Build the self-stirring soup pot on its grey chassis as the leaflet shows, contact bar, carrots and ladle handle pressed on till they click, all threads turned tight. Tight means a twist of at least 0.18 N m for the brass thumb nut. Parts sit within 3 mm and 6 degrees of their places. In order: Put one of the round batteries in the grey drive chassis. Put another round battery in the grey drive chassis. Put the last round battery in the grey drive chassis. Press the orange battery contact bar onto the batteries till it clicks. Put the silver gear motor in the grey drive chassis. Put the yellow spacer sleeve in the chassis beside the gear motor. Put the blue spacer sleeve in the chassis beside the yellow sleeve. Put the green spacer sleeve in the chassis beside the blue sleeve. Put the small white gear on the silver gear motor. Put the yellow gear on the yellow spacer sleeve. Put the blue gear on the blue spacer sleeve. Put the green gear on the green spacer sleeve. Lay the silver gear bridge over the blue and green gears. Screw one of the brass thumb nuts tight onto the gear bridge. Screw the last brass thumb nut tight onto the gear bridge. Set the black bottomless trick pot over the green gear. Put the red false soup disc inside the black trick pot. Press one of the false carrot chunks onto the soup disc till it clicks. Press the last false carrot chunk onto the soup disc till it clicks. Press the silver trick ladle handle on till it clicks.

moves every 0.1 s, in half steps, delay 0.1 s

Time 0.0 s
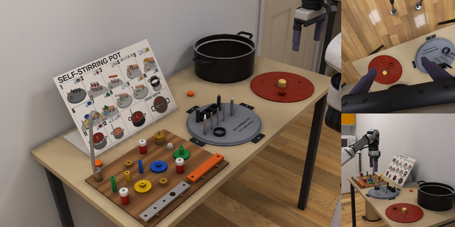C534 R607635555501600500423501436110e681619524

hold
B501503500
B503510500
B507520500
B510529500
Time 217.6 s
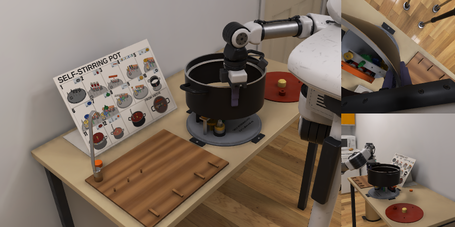C534 R542666514500600498513498401011e629618538

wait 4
R500496503
hold
hold
hold
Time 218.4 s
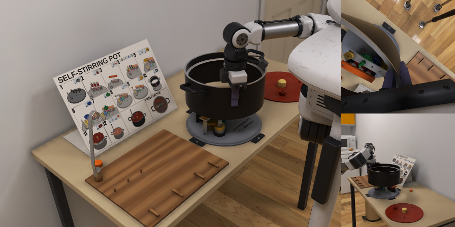C534 R542666514500600499513499401011e629618538

R503502500508496500500
R503510500508494500500
R503520500
R501530501
R501548501e501516507
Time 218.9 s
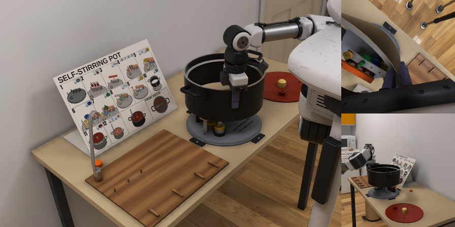C534 R542668514500600501516501401011e629619539

R500566500e499520510
R500574500e500522511
R501572501e497520508
R501554501e497514506
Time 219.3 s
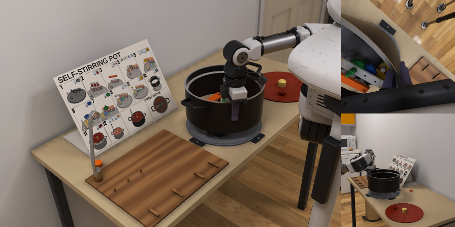C534 R543682514500600500516500401011e629624541

R500538500e499504504
R499524501e499502504
R500516503e500500503
R501506501e500496500
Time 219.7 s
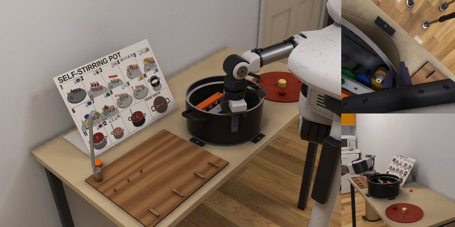C534 R543692513500600500516500401011e629628542

R501502501e499494499
Re499496499
Re499496499
Re499494499
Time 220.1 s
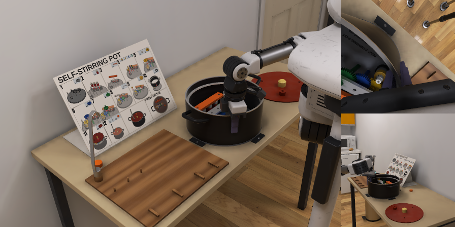C534 R543692514500600501516501401011e629628543

hold
R501506501500500500515
hold
hold
hold
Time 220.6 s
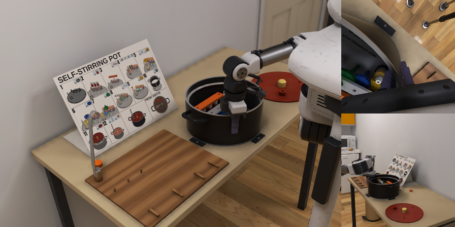C534 R543693514500600500516500401024e629628543

hold
hold
hold
R500484500500500500522e500484494
R500466500
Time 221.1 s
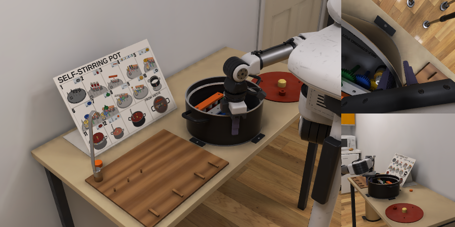C534 R543693514500600501516501401026e629628543

R500436500
R500414500
R500408500e504464484
R503420503
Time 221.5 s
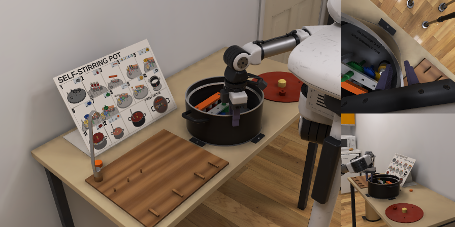C534 R543681514500600501516501401037e630623541

R511448517
R524476535
R543494559
R557498579e566536476
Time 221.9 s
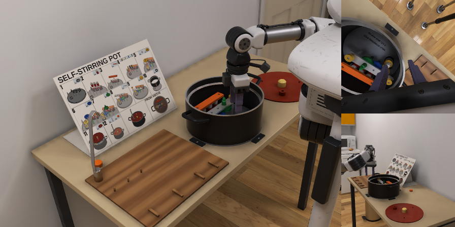C534 R545670517500600501516501401048e633621538

R565500593e569538470
R568500596e562534469
R569502597e556512460
R569502597e549492456
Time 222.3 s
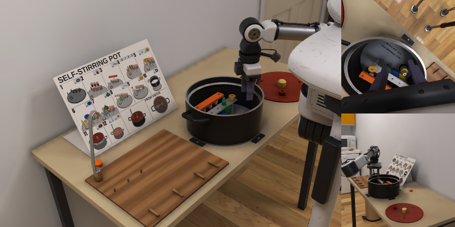C534 R556669532500600500516500401048e647629532

R568500599e538498465
R569500600e528512477
R571502599e523514483
R569500597e516486479
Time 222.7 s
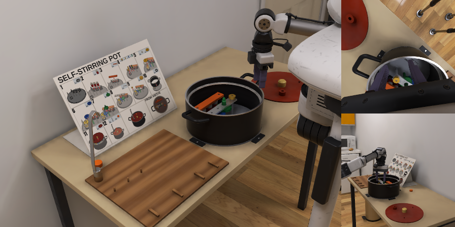C534 R571670555500600500516500401048e655630525

R569500597e507480484
R568502599e501494496
R567510597e497512508
R565520596e494520514
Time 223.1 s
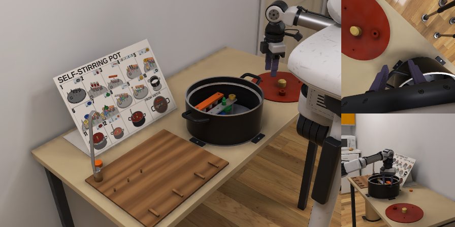C534 R585670575500600500516500401048e658629523

R561540589e494524514
R554562582
R547576578
R541580578
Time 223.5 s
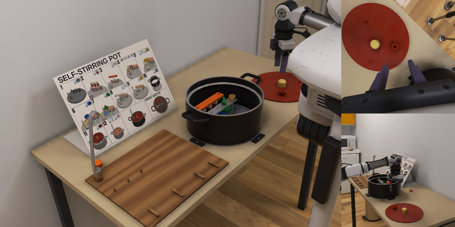C534 R598677593499600500516500401048e657634526

R537576576e477534528
R528568573501500499500
R518552552
R509540528
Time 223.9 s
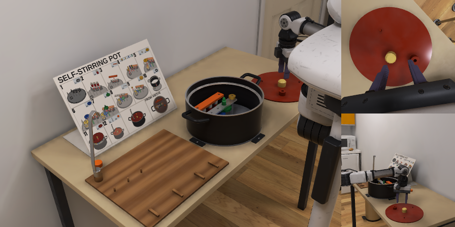C534 R606692609499600500516500401048e652642531

R500520511
R499508504
R499500501500500500500
hold
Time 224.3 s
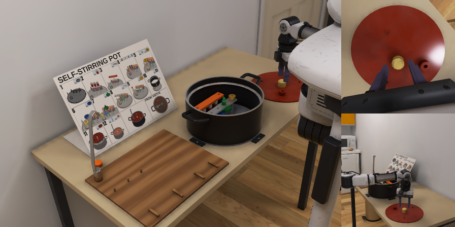C534 R607697613500600500516500401048e651645533

hold
R496514501
R493528501501502499500
R494538500
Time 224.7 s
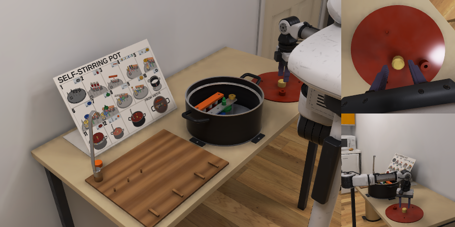C534 R607698613500600500516500401048e650646533

R497536500
R500524500
hold
hold
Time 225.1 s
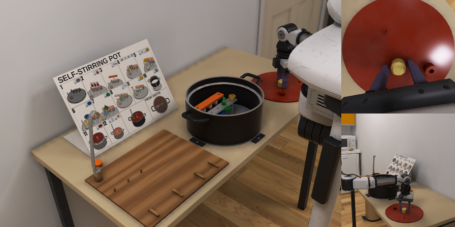C534 R606705613500600500515500401048e650649534

R500500500500500500476
hold
hold
hold
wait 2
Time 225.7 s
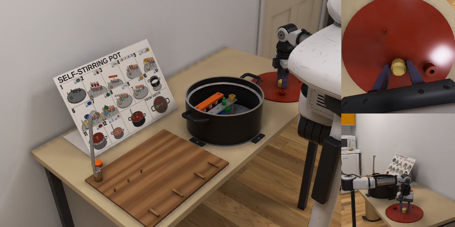C534 R606705613500600500515500401034e650649534

hold
hold
R500488500
R500470500e500476497
R500440500
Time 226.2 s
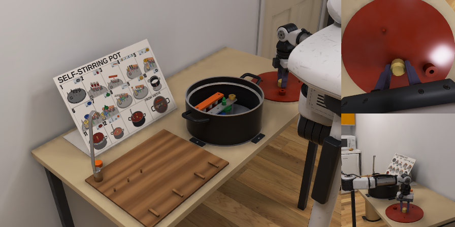C534 R606704613500600500515500401033e650649533

R500412500
R500394500
R497390497e487448501
R484396484e490444496
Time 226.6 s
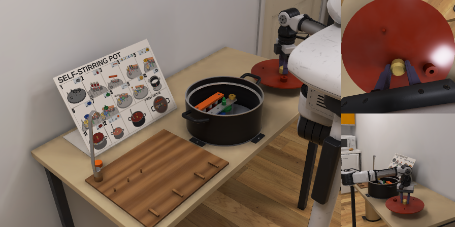C534 R606686613500600500515500401033e649641533

R467408470e493448493
R449434452e500466492
R432460435e506478489
R422484425499498501500e507486490
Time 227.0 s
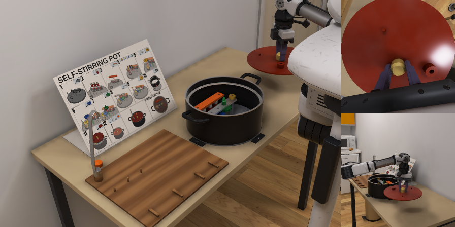C534 R598670605501600501515501401033e648631532

R419492425e504490493
R418498424e500492497
R419498422e496494501
R419498422e489490506
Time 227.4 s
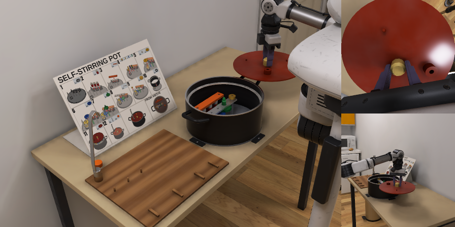C534 R582669589500600500515500401033e649629531

R418498424e483488509
R416500422e477486511
R416498422e472484514
R419498422e466482517
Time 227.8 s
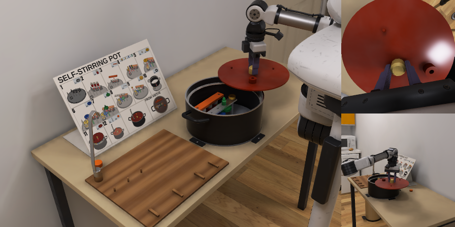C534 R566669573500600500515500401033e646627532

R418498424e460484520
R418498424e455484523
R419498425e451480521
R428498431e449482520
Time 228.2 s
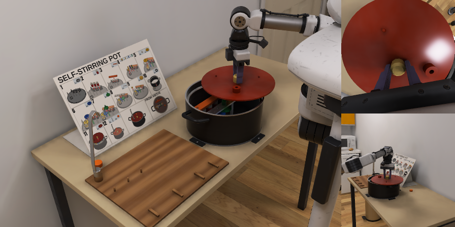C534 R549669557500600500515500401033e638623536

R438500441e455486517
R458504460e470494513
R479512479e484500507
R493510493
